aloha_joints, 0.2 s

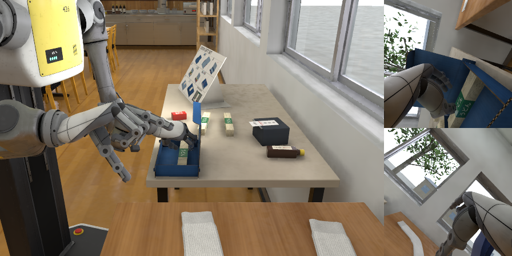R joints -11 57 -3 125 12 -15 35, 578 -400 302, 75 14 -64, 58 31 75, 74, tips 9 -10 133, 16 112 134, 7 47 80, -11 44 71. L joints 11 -1 -52 94 -56 -103 40, 493 86 71, 9 64 -76, -97 -13 -23, 36, tips 14 -24 134, 26 -77 136, 7 -76 136, -11 -44 71. Torso joints 785. Base. Camera 810 -899 573, -25 89 -39, 96 28 0
[0.190, -0.020, -0.912, 1.648, -0.969, -1.792, 0.705, 0.35, 0.014, -0.024, 0.134, 0.026, -0.077, 0.136, 0.007, -0.076, 0.136, -0.011, -0.044, 0.071, -0.183, 1.000, -0.048, 2.188, 0.208, -0.263, 0.606, 0.71, 0.009, -0.010, 0.133, 0.016, 0.112, 0.134, 0.007, 0.047, 0.080, -0.011, 0.044, 0.071, 0.785, 0.000, 0.000, 0.000]

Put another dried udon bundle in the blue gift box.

[0.151, 0.062, -0.958, 1.785, -0.978, -1.719, 0.682, 0.41, 0.013, -0.020, 0.134, 0.026, -0.081, 0.135, 0.006, -0.081, 0.136, -0.011, -0.044, 0.071, -0.184, 0.999, -0.047, 2.191, 0.206, -0.265, 0.606, 0.71, 0.009, -0.011, 0.133, 0.016, 0.112, 0.135, 0.007, 0.047, 0.080, -0.011, 0.044, 0.070, 0.785, 0.000, 0.000, 0.000]
